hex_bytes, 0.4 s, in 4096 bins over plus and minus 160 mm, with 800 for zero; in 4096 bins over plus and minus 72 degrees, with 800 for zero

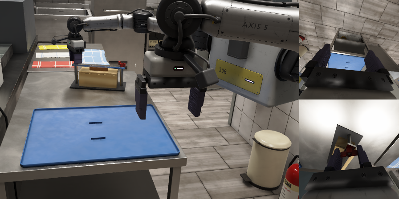R -338 432 1489, 0 100 0, -57 0 82, 43. L 49 236 527, -2 100 1, -96 -1 -26, 94. Base. Camera 1415, 2 39 92, 100 -6 0

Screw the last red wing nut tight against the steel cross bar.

80080180080A7FAC6A9E8800800800800800800000800800800
